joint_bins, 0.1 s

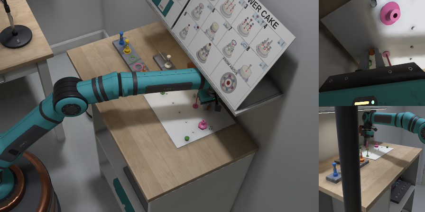R joints 20 39 52 8 90 -99, 975 -290 29, 3 14 -99, -98 18 0, 17. Camera 226 -1099 1415, 33 52 -79, 87 -48 4

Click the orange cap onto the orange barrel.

128 118 144 127 120 139 1
